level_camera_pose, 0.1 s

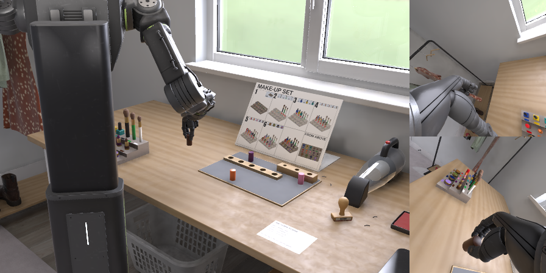R -60 602 1553, 1 100 -1, -46 1 89, 15, tips 13 25 104, 20 52 105, 5 52 105, -8 35 47, -18 34 43. L -489 160 1830, 0 100 0, 13 0 -99, 81, tips 13 10 103, 18 -89 104, 3 -90 105, -11 -90 102, -24 -88 86. Base. Camera 1511, 0 36 93, 100 0 0
R485651638501600499454501589015t500500500i500500500m500500500r500500500l500500500 L378540707500600500513500401081t500500500i500500500m500500500r500500500l500500500 B500500500

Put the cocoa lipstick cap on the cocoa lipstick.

R468647647500600500439500579000t501510497i499495498m500494498
